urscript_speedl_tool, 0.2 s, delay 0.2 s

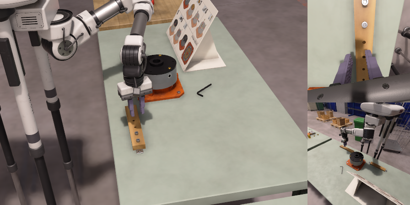R -115 896 1315, 0 100 1, -93 0 -36, 27. Base. Camera 976, -3 55 84, 100 6 0

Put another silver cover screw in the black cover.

speedl(in_tool([0.041, 0.038, 0.015, 0.01, -0.01, -0.27]), a=5)
rq_move(193)
set_base([0.000, 0.000, 0.00])
